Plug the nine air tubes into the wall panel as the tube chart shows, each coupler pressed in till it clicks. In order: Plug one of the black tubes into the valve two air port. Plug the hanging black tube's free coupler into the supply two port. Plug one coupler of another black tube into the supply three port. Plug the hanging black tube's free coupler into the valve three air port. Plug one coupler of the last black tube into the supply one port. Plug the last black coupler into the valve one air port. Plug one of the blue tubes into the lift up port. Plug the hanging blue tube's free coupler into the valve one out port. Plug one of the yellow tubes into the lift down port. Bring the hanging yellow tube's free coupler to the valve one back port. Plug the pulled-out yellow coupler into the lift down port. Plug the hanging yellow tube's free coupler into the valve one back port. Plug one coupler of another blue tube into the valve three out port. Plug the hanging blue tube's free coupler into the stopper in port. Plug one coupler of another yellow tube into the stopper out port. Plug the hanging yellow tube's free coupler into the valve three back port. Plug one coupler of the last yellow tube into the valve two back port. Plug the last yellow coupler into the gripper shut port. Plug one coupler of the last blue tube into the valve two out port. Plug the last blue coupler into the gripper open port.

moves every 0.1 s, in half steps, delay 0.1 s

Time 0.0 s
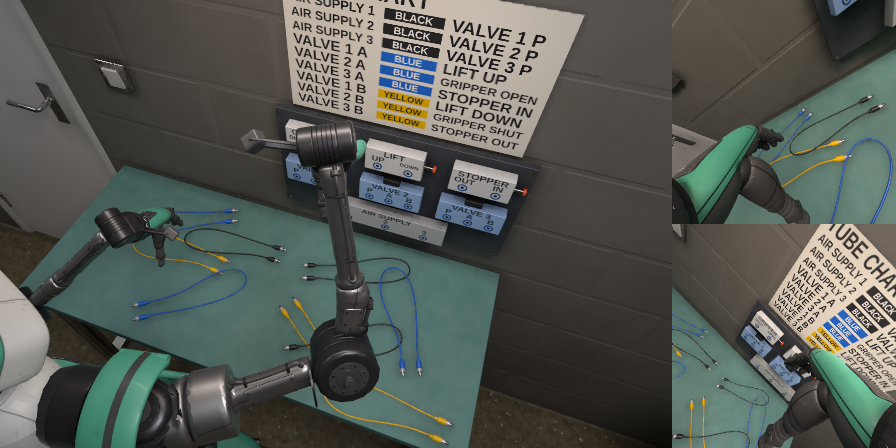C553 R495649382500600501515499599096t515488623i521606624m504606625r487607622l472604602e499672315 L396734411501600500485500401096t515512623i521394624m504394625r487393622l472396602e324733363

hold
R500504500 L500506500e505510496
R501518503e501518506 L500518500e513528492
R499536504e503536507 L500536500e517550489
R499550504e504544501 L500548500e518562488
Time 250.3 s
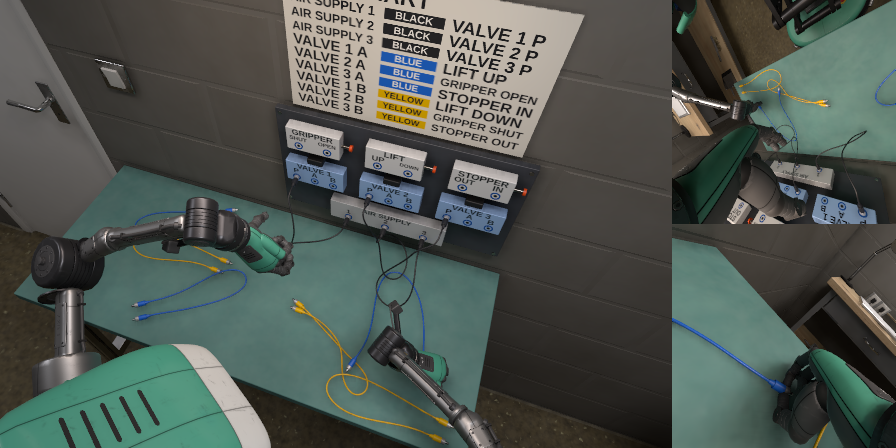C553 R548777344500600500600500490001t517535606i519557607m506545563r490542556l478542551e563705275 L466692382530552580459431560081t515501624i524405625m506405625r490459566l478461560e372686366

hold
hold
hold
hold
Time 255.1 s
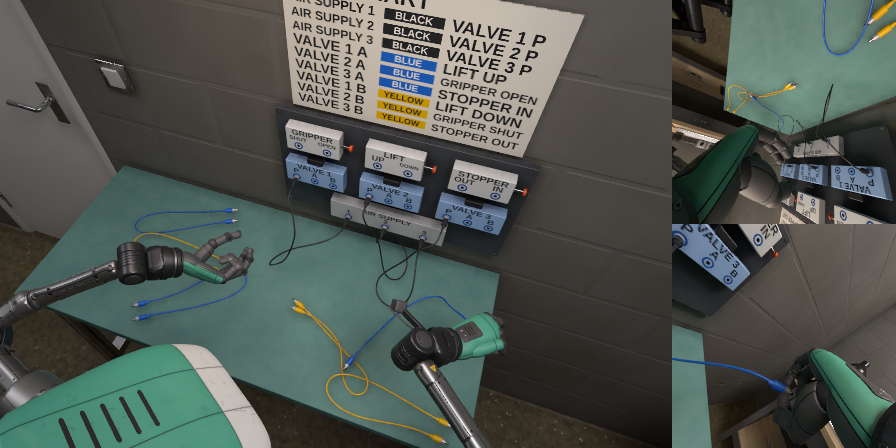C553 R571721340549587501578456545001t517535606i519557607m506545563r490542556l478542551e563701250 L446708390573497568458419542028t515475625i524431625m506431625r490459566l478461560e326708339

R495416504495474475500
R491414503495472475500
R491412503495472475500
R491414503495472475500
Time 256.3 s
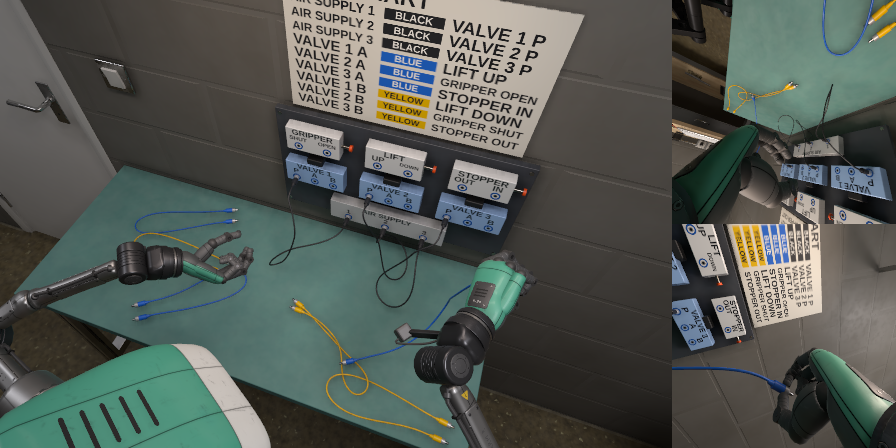C553 R571665343580552531508441580001t517535606i519557607m506545563r490542556l478542551e562699244 L446708390573497568458419542028t515475625i524432625m506431625r490459566l478461560e326708339

R498412499495472475500
R498412499493472474500
R498412499493472474500
R499412497495472475500
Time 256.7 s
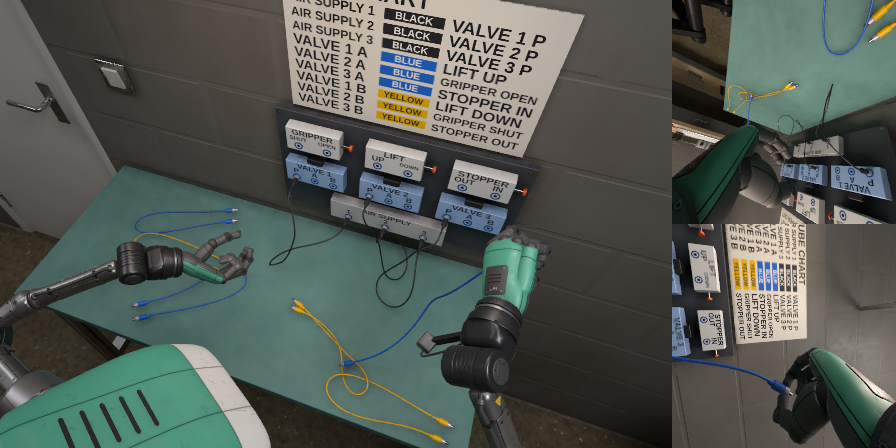C553 R570643343580537546477447582001t517535606i519557607m506545563r490542556l478542551e562696246 L446708390573497568458419542028t515475625i524432625m506431625r490459566l478461560e326708339

R499412497495472475500
R499412497495472475500
R499412497495472475500
R499412497495474475500
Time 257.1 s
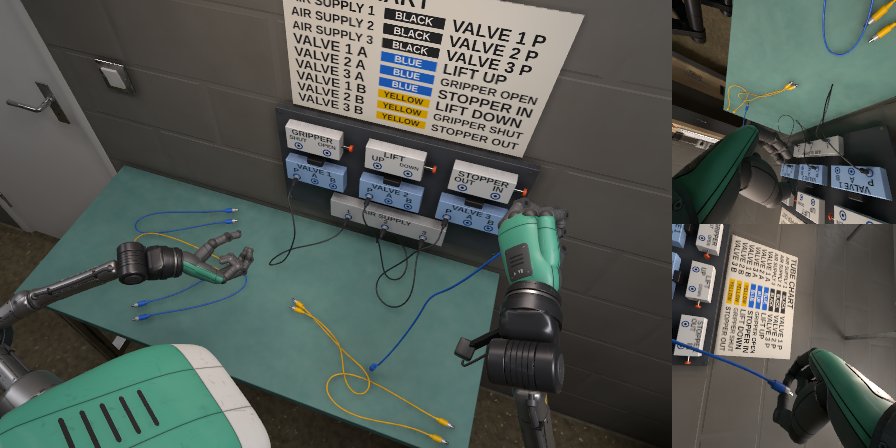C553 R570624343575526561452458577001t517535606i519557607m506545563r490542556l478542551e561689251 L446708390573497568458419542028t515475625i524432625m506431625r490459566l478461560e326708339

R498424499495478478500
R498444499498482482500
R500468500499490490500
hold
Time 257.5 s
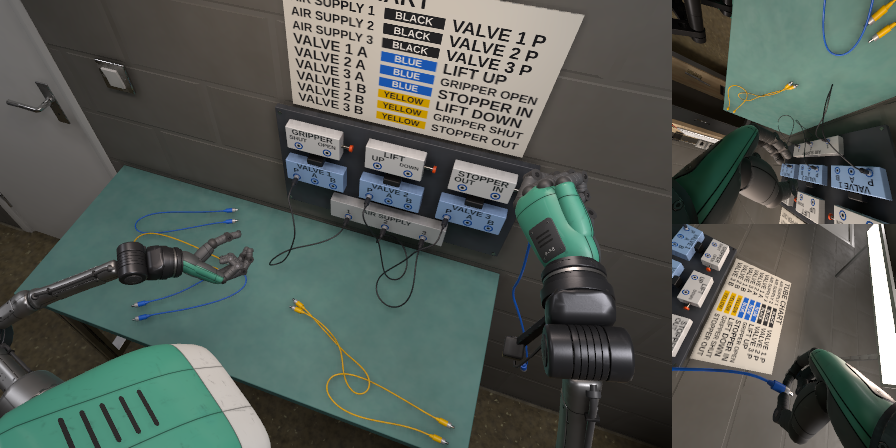C553 R570608344567517572434469569001t517535606i519557607m506545563r490542556l478542551e559680258 L446708390573497568458419542028t515475625i524432625m506431625r490459566l478461560e326708339

hold
hold
hold
hold
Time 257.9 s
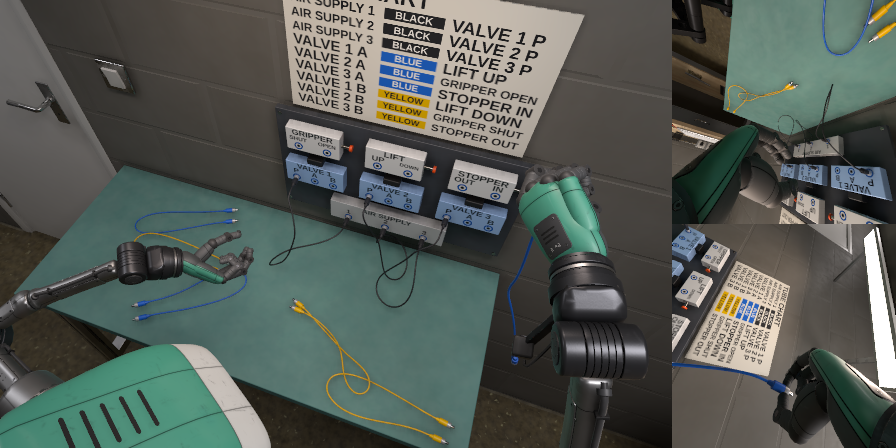C553 R570607344566516573433470568001t517535606i519557607m506545563r490542556l478542551e558679259 L446708390573497568458419542028t515475625i524432625m506431625r490459566l478461560e326708339

hold
hold
hold
hold
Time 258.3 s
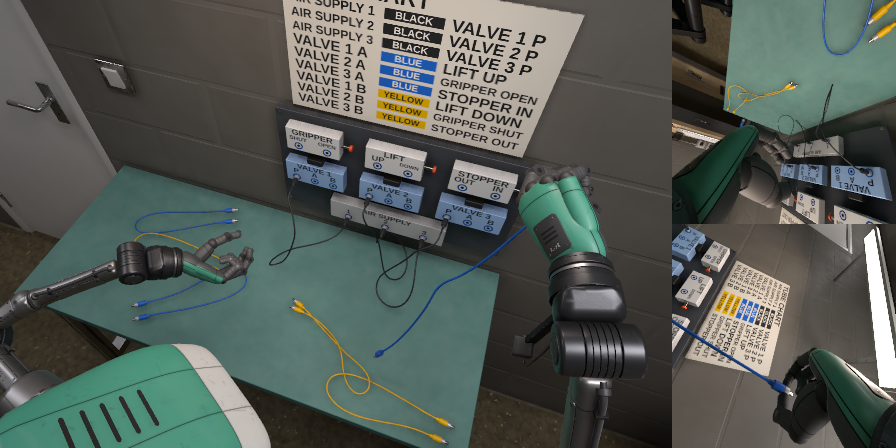C553 R570607344566516573433470568001t517535606i519557607m506545563r490542556l478542551e558679259 L446708390573497568458419542028t515475625i524432625m506431625r490459566l478461560e326708339

hold
hold
hold
hold
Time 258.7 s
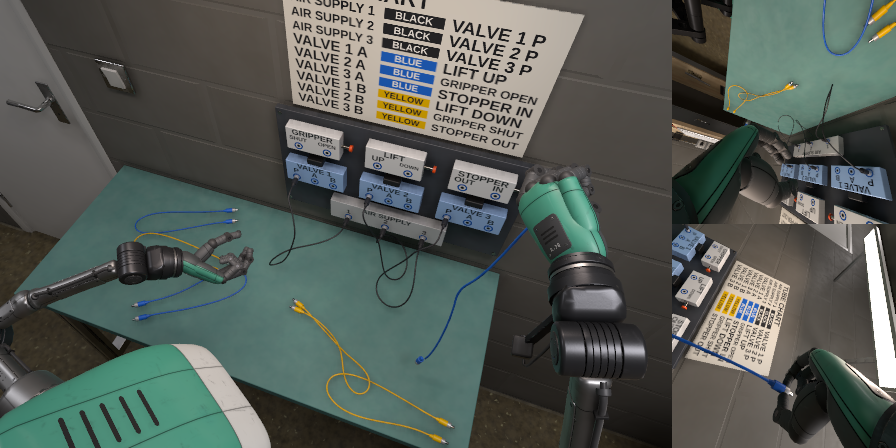C553 R570607344566516573433470568001t517535606i519557607m506545563r490542556l478542551e558679259 L446708390573497568458419542028t515475625i524432625m506431625r490459566l478461560e326708339

hold
hold
hold
hold
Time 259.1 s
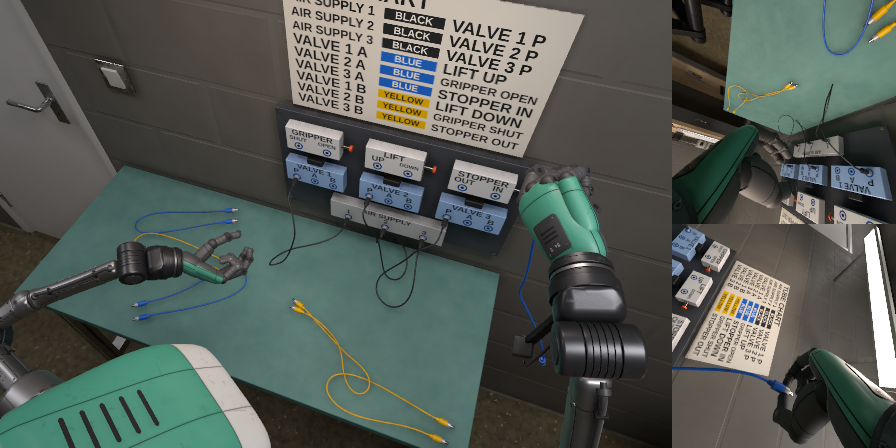C553 R570607344566516573433470568001t517535606i519557607m506545563r490542556l478542551e558679259 L446708390573497568458419542028t515475625i524432625m506431625r490459566l478461560e326708339

hold
hold
hold
hold
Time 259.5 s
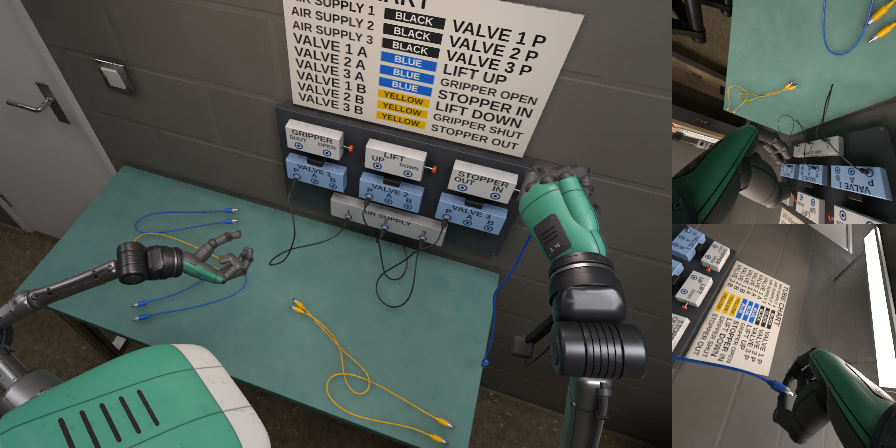C553 R570607344566516573433470568001t517535606i519557607m506545563r490542556l478542551e558679259 L446708390573497568458419542028t515475625i524432625m506431625r490459566l478461560e326708339

hold
hold
hold
hold
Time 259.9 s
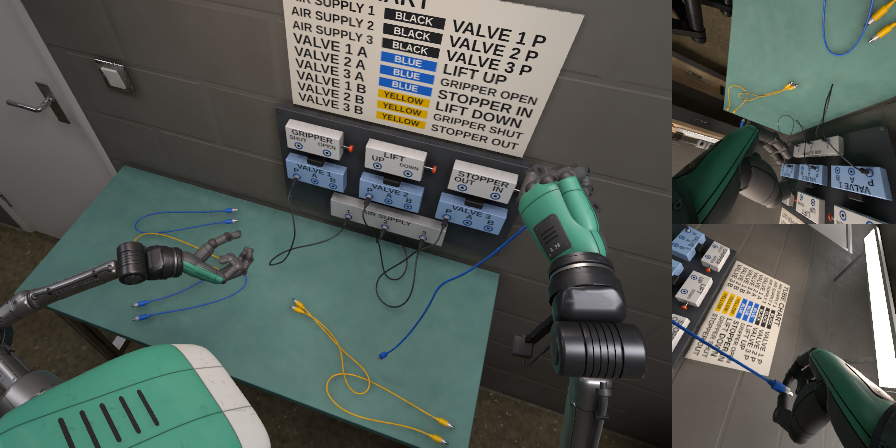C553 R570607344566516573433470568001t517535606i519557607m506545563r490542556l478542551e558679259 L446708390573497568458419542028t515475625i524432625m506431625r490459566l478461560e326708339

hold
hold
hold
Rt501507497i502492495r499501500
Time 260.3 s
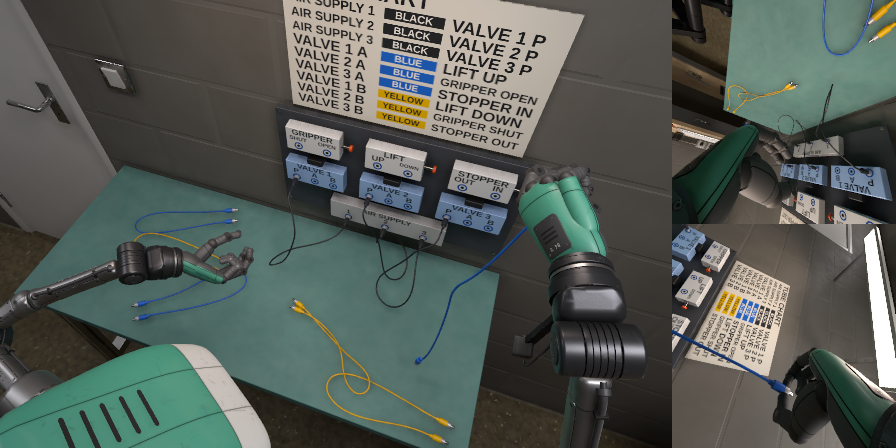C553 R570607344566516573433470568001t517535606i519557607m506545563r490542556l478542551e558679259 L446708390573497568458419542028t515475625i524432625m506431625r490459566l478461560e326708339

hold
hold
hold
hold
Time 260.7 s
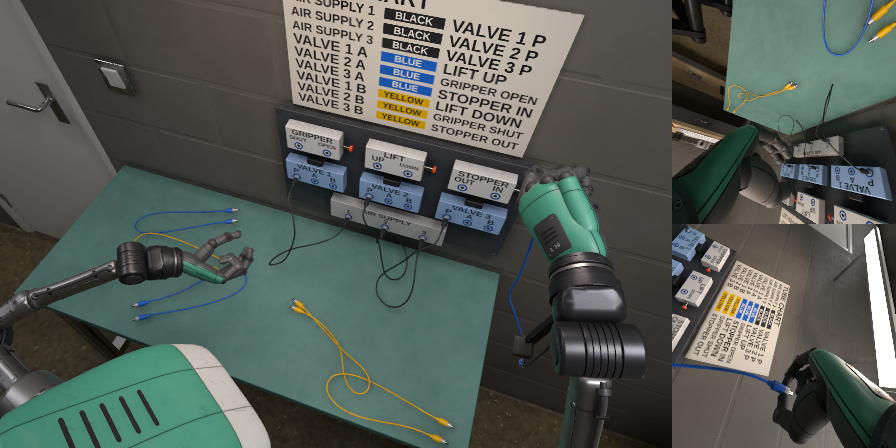C553 R570607344566516573433470568001t517535606i520557606m506545563r489543556l478542551e558679259 L446708390573497568458419542028t515475625i524432625m506431625r490459566l478461560e326708339

hold
hold
hold
hold
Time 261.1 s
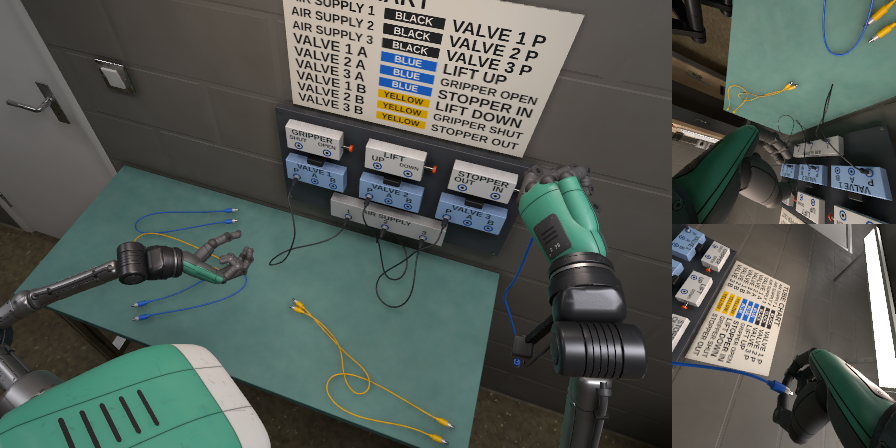C553 R570607344566516573433470568001t517535606i520557606m506545563r489543556l478542551e558679259 L446708390573497568458419542028t515475625i524432625m506431625r490459566l478461560e326708339

hold
hold
hold
hold
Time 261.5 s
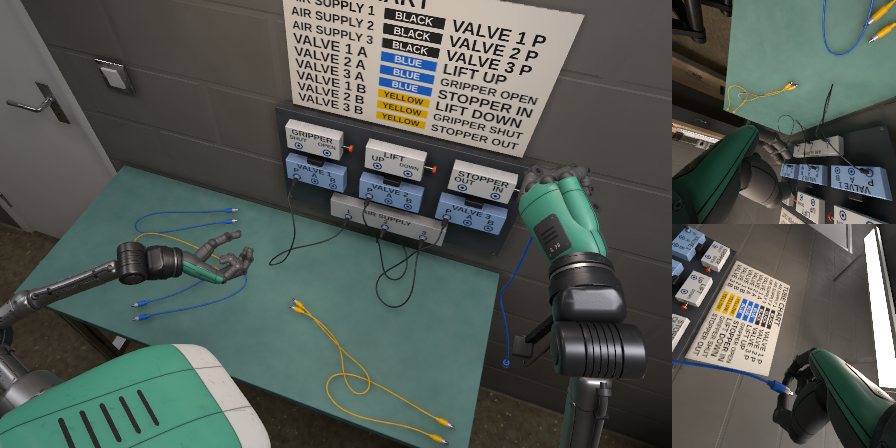C553 R570607344566516573433470568001t517535606i520557606m506545563r489543556l478542551e558679259 L446708390573497568458419542028t515475625i524432625m506431625r490459566l478461560e326708339

hold
hold
hold
hold
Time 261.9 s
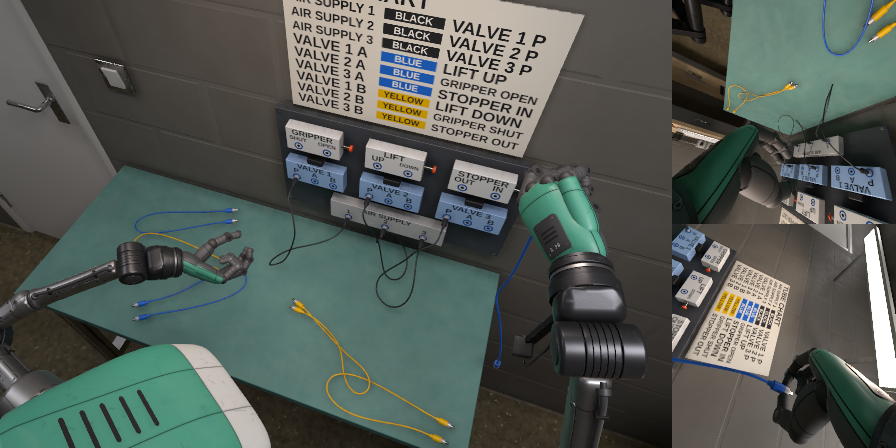C553 R570607344566516573433470568001t517535606i520557606m506545563r489543556l478542551e558679259 L446708390573497568458419542028t515475625i524432625m506431625r490459566l478461560e326708339

hold
hold
hold
hold
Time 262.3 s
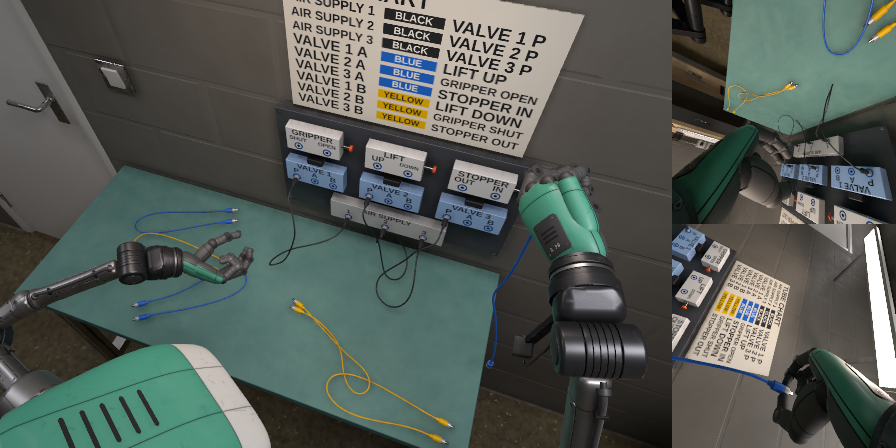C553 R570607344566516573433470568001t517535606i520557606m506545563r489543556l478542551e558679259 L446708390573497568458419542028t515475625i524432625m506431625r490459566l478461560e326708339

hold
hold
hold
hold
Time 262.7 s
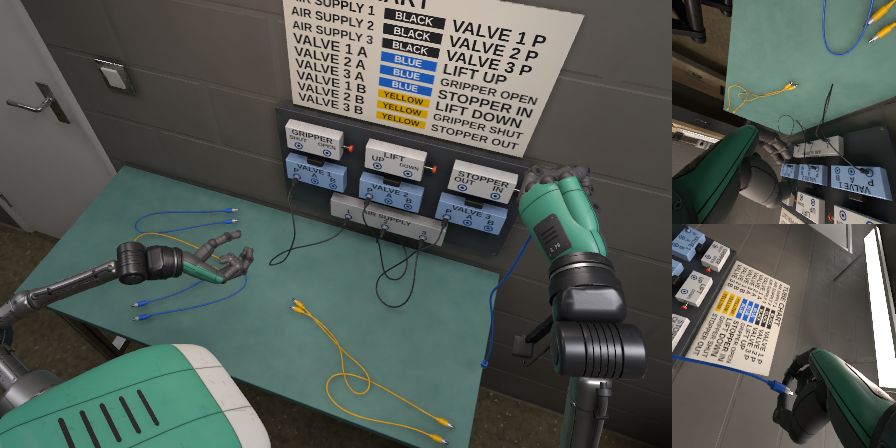C553 R570607344566516573433470568001t517535606i520557606m506545563r489543556l478542551e558679259 L446708390573497568458419542028t515475625i524432625m506431625r490459566l478461560e326708339

hold
hold
hold
hold
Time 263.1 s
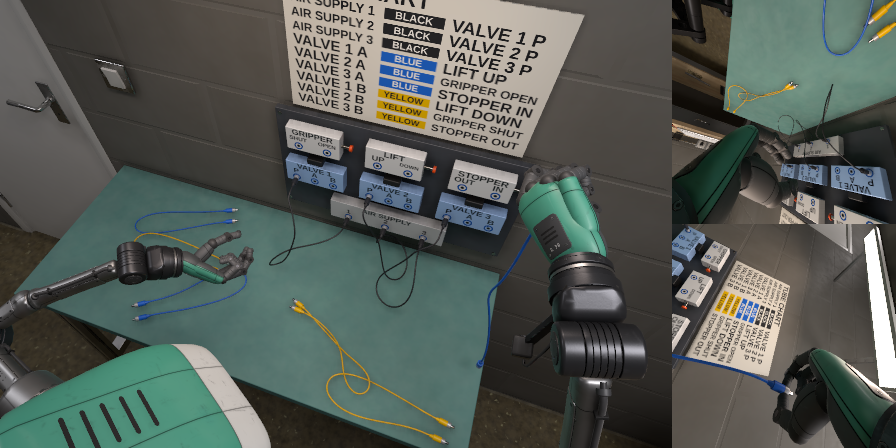C553 R570607344566516573433470568001t517535606i520557606m506545563r489543556l478542551e558679259 L446708390573497568458419542028t515475625i524432625m506431625r490459566l478461560e326708339

hold
hold
hold
hold
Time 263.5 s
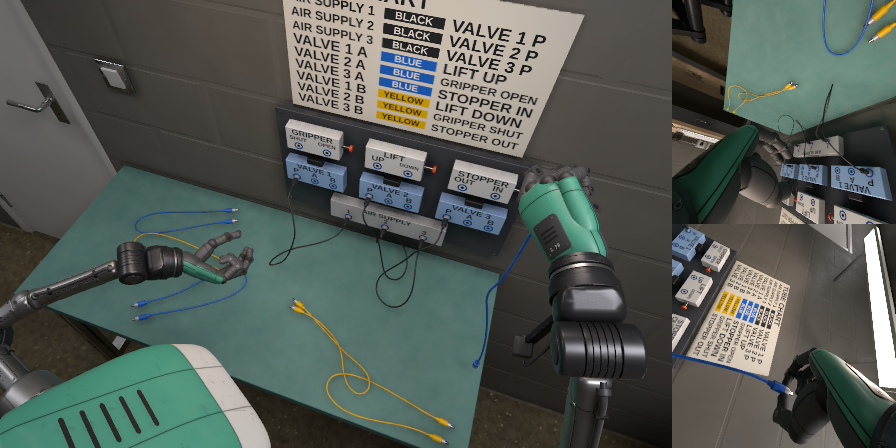C553 R570607344566516573433470568001t517535606i520557606m506545563r489543556l478542551e558679259 L446708390573497568458419542028t515475625i524432625m506431625r490459566l478461560e326708339

hold
hold
hold
hold
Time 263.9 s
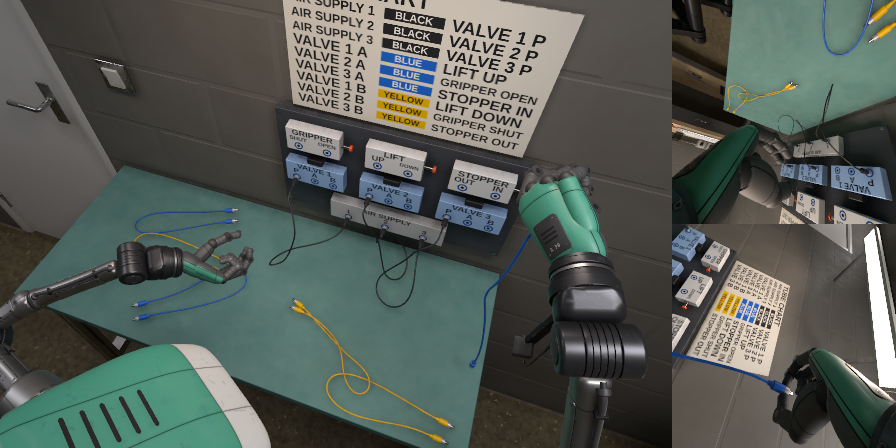C553 R570607344566516573433470568001t517535606i520557606m506545563r489543556l478542551e558679259 L446708390573497568458419542028t515475625i524432625m506431625r490459566l478461560e326708339

hold
hold
hold
hold
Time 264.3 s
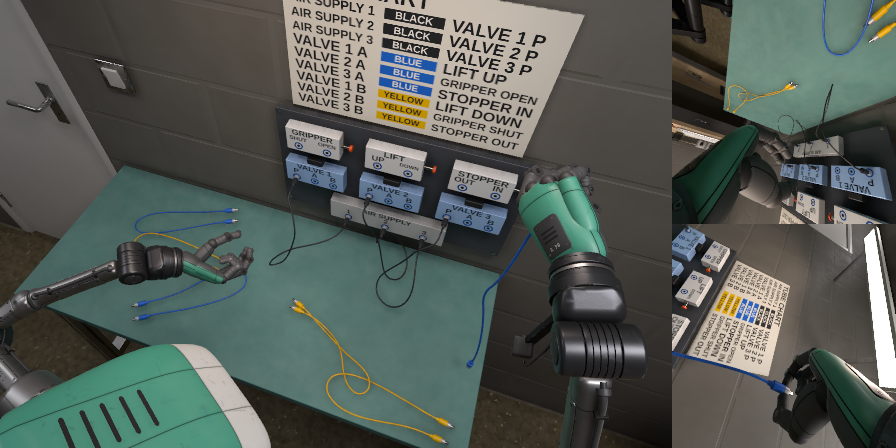C553 R570607344566516573433470568001t517535606i520557606m506545563r489543556l478542551e558679259 L446708390573497568458419542028t515475625i524432625m506431625r490459566l478461560e326708339

Rt502508497i500492497
hold
hold
hold
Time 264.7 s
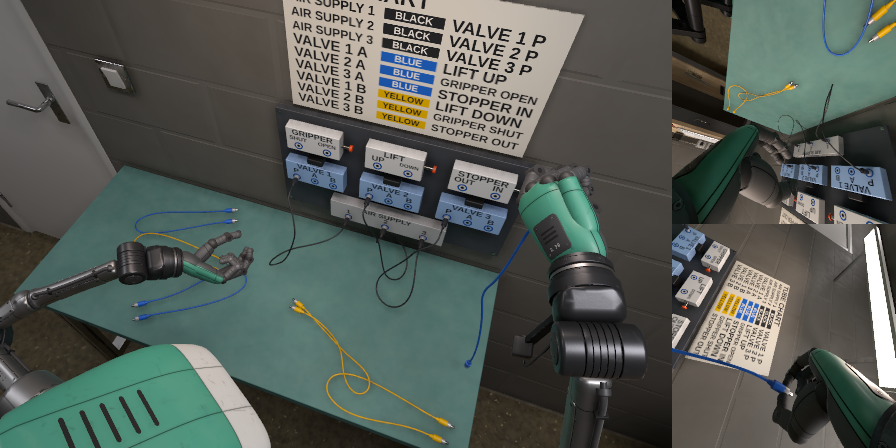C553 R570607344566516573433470568001t518535606i519557607m506545563r489543556l478542551e558679259 L446708390573497568458419542028t515475625i524432625m506431625r490459566l478461560e326708339

hold
hold
hold
hold
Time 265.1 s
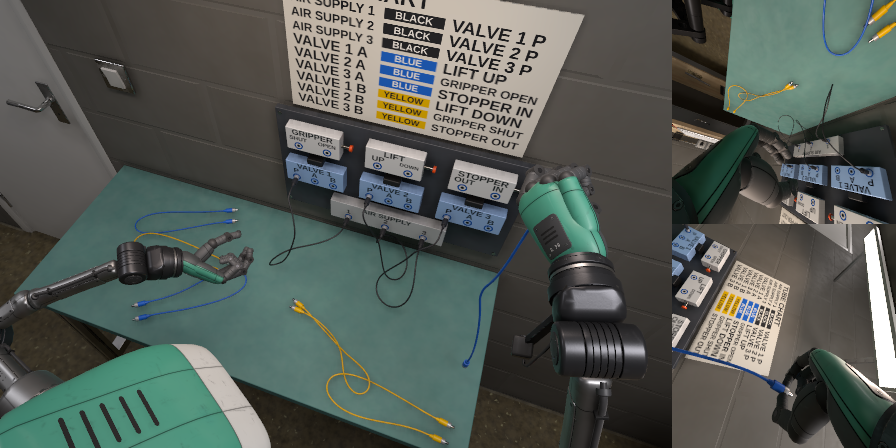C553 R570607344566516573433470568001t518534606i519557607m506545563r489543556l478542551e558679259 L446708390573497568458419542028t515475625i524432625m506431625r490459566l478461560e326708339

hold
hold
hold
hold
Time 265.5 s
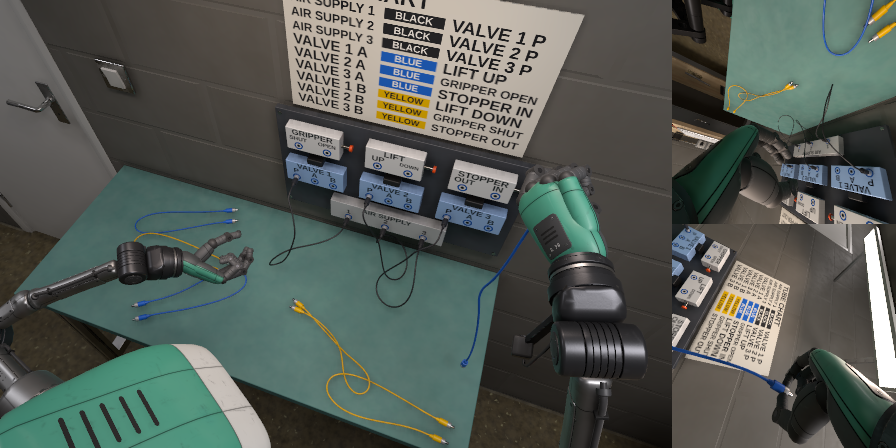C553 R570607344566516573433470568001t518534606i518557607m506545563r489543556l478542551e558679259 L446708390573497568458419542028t515475625i524432625m506431625r490459566l478461560e326708339

hold
hold
hold
hold
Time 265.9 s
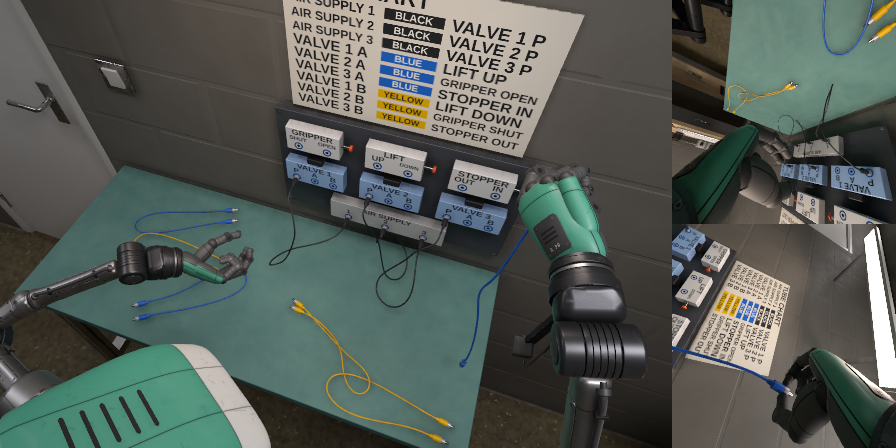C553 R570607344566516573433470568001t518534606i519557607m506545563r489543556l478542551e558679259 L446708390573497568458419542028t515475625i524432625m506431625r490459566l478461560e326708339

hold
hold
hold
hold
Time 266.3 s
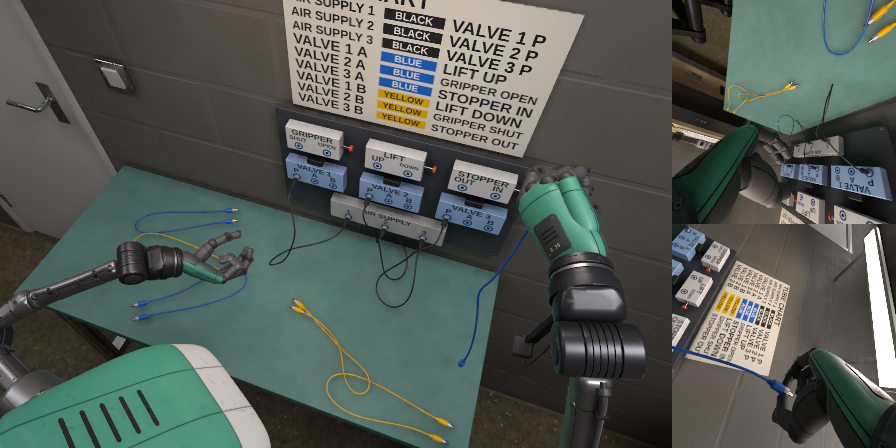C553 R570607344566516573433470568001t518534606i518557607m506545563r489543556l478542551e558679259 L446708390573497568458419542028t515475625i524432625m506431625r490459566l478461560e326708339

hold
hold
hold
hold
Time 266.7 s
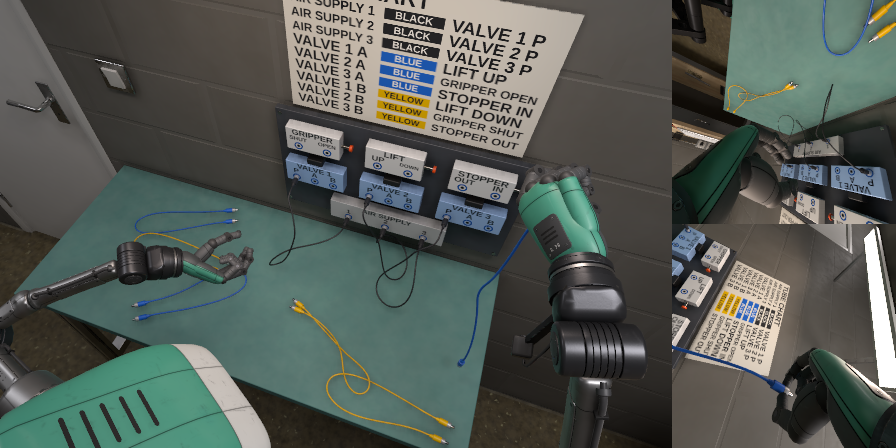C553 R570607344566516573433470568001t518534606i518557607m506545563r489543556l478542551e558679259 L446708390573497568458419542028t515475625i524432625m506431625r490459566l478461560e326708339

hold
R490498501500498500500
R480500501
R473500504500498500500
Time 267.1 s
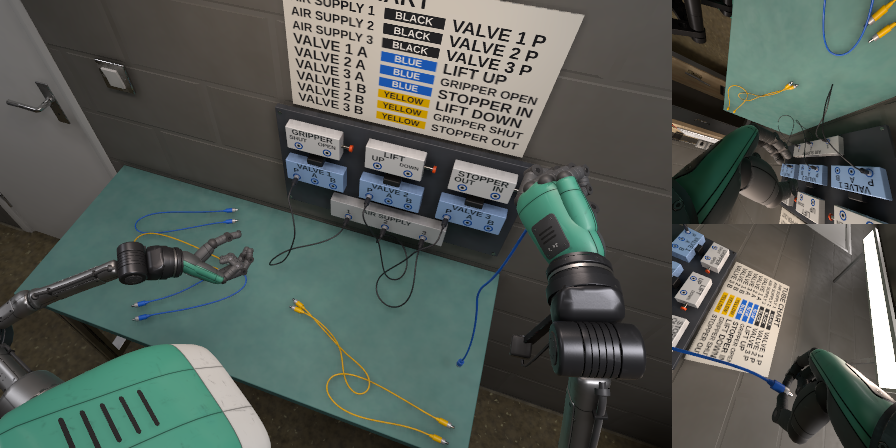C553 R569607344566516574432470567001t518534606i519557607m506545563r489543556l478542551e558679259 L446708390573497568458419542028t515475625i524432625m506431625r490459566l478461560e326708339

R475500505500496500500
R475506505
R478518505498496499500e503508488
R478534505498496499500
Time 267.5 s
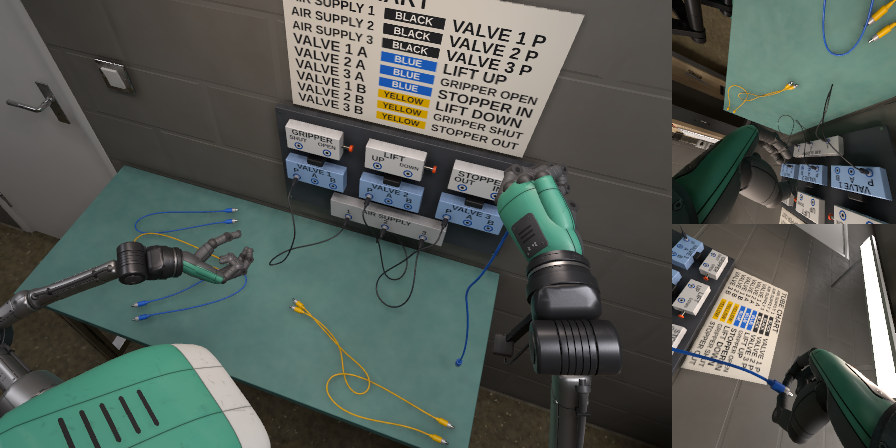C553 R563608345564516575431470566001t518534606i519557607m506545563r489543556l478542551e558679259 L446708390573497568458419542028t515475625i524432625m506431625r490459566l478461560e326708339

R476548504500496500500
R478570507t501508496i502492495
R480588513
R473596523499500502500
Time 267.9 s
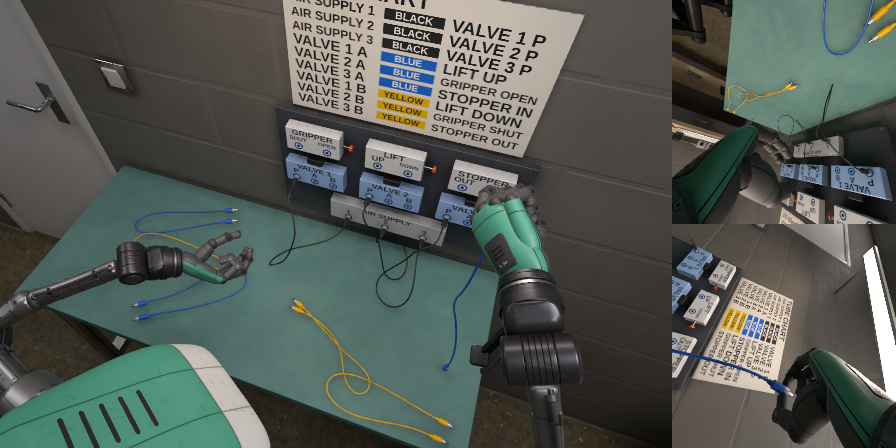C553 R558620347563516576430471565001t518534606i519557607m506545563r489543556l478542551e561686254 L446708390573497568458419542028t515475625i524432625m506431625r490459566l478461560e326708339

R460592531495500504500
R450580537483500508500 L500498500
R446566539472500513500
R448556540467500517500e495466540
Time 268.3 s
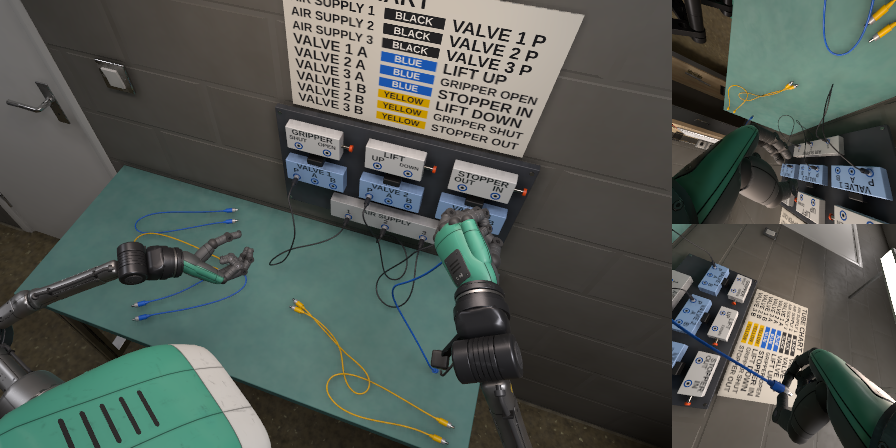C553 R550639353562524574431473567001t518534606i519557607m506545563r489543556l478542551e562693250 L446708390573497568458419542028t515475625i524432625m506431625r490459566l478461560e326708339

R450554539466502519500e493462541
R453550536466502519500
R452550538466502519500
R453550539465502518500
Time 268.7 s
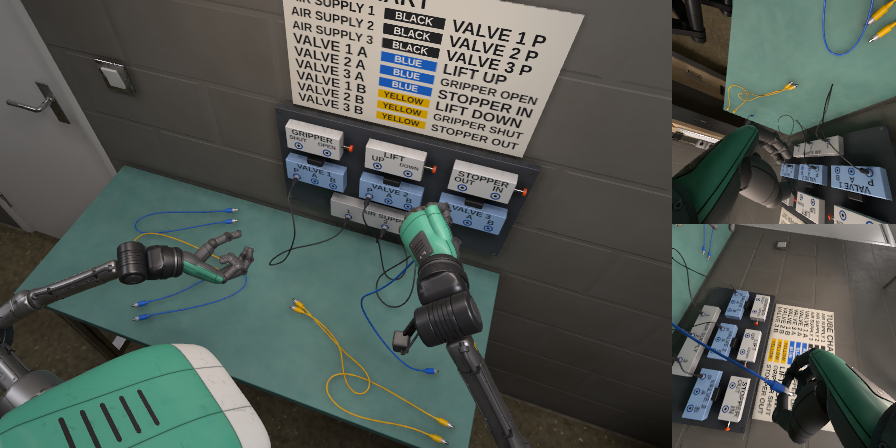C553 R539652362558550565435481573001t518534606i519557607m506545563r489543556l478542551e561686259 L446708390573497568458419542028t515475625i524432625m506431625r490459566l478461560e326708339

R453550539466502516500
R456554538467502517500
R460558536466502519500
R465562532466502519500e483484544
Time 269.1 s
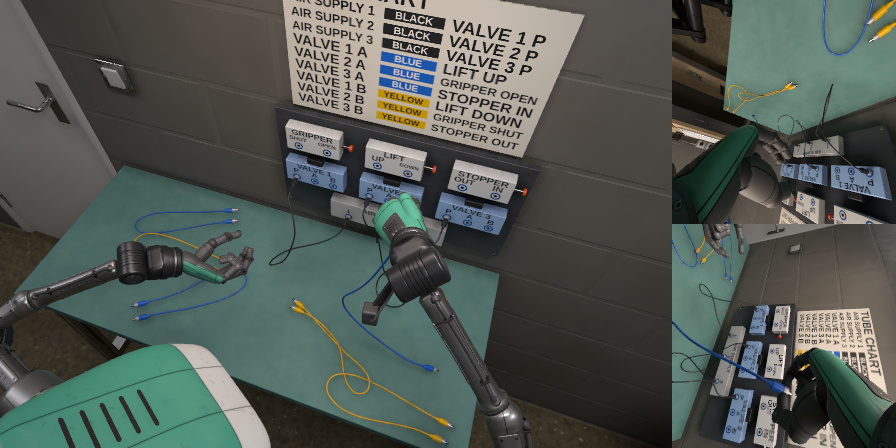C553 R529664370551571548438491578001t518534606i519557607m506545563r489543556l478542551e558680271 L446708390573497568458419542028t515475625i524432625m506431625r490459566l478461560e326708339

R469566530467502517500e484486540
R471568529467502517500
R473570527467502517500
R474572529466502519500
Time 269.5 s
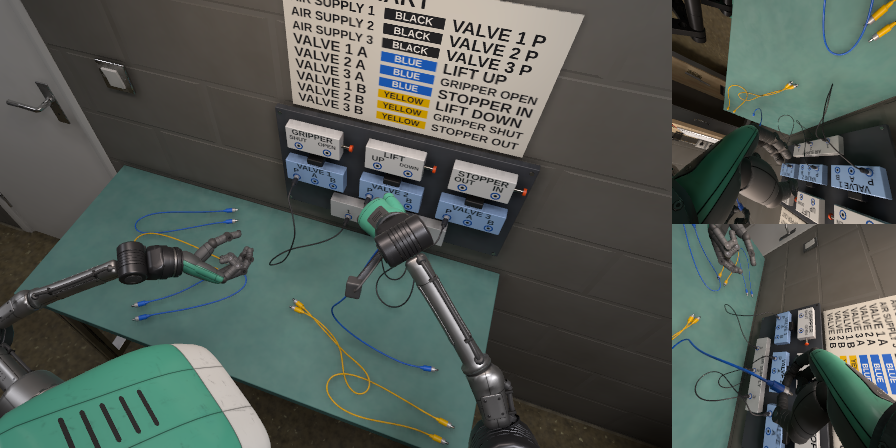C553 R522679376541587528439503579001t518534606i519557607m506545563r489543556l478542551e554677281 L446708390573497568458419542028t515475625i524432625m506431625r490459566l478461560e326708339

R473572530466502519500 L506500499
R473572530467502517500 L531502489
R473570530467502517500 L564506479
R475572531469502518500e476514551 L591508471
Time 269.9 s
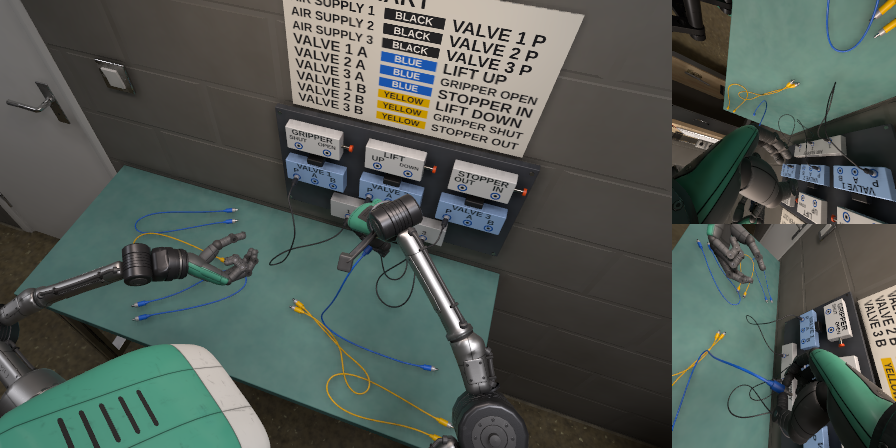C553 R515695381528596504439515578001t518534606i519557607m506545563r489543556l478542551e550679292 L450709389573497568458419542028t515475625i524432625m506431625r490459566l478461560e328708341

R475574531469502518500e473516552 L604508465
R476572530467502517500e468522556 L609510461
R474570529467502517500e466526556 L609510461e606508572
R477560524474502514500 L609510464
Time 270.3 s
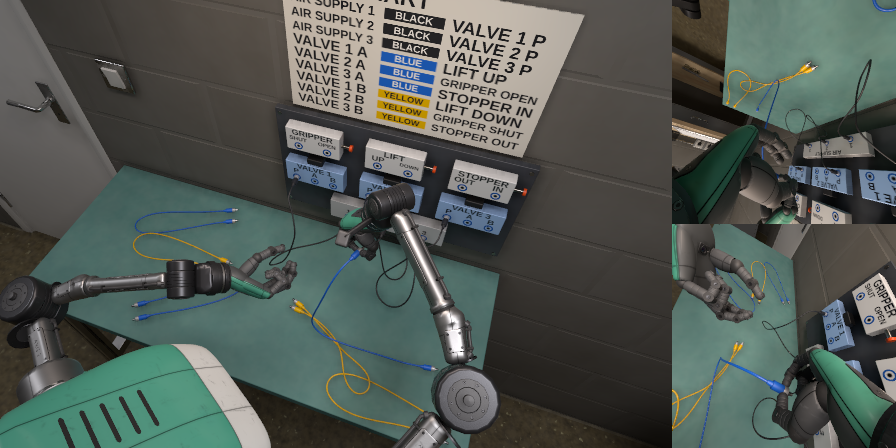C553 R509711387515597480438525574001t518534606i519557607m506545563r489543556l478542551e544683304 L472711382573498568458419542028t515475625i524432625m506431625r490459566l478461560e345711358

R484542518481502511500 L605508463
R492524509 L586508468
L559504476
L532502487
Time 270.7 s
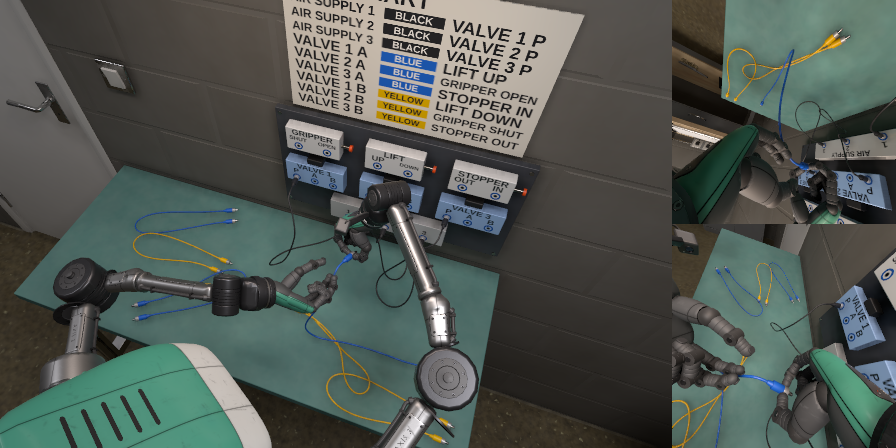C553 R506720390508594468436530571001t518534606i519557607m506545563r489543556l478542551e539687312 L492713375573497568458419541028t515475625i524432625m506431625r490459566l478461560e368712368

L516500494
R498498499500500500500 Li500499500
hold
L500500500
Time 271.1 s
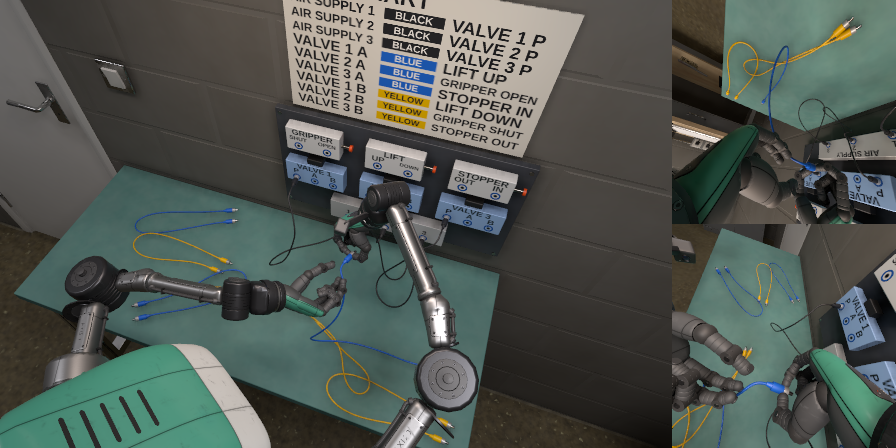C553 R506719390509595469436529571001t518534606i519557607m506545563r489543556l478542551e539687311 L495713374573497568458419541028t515475625i524432625m506431625r490459566l478461560e374712369

hold
hold
hold
hold
